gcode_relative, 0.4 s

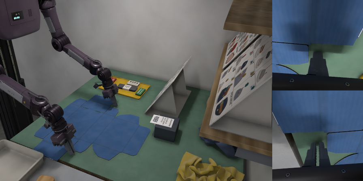R 532 -238 20, 34 0 -94, 0 100 0, 5. L 533 209 15, 34 0 -94, 0 100 0, 0. Base. Camera 1091 -860 823, -32 80 -50, 92 39 4

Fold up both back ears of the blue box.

T1 G91 G1 X-1.0 Y-0.2 Z-6.8 A0.0 B0.0 C0.0 S0.3
T2 G91 G1 X-0.2 Y0.3 Z-0.5 A0.0 B0.0 C0.0 S0.4
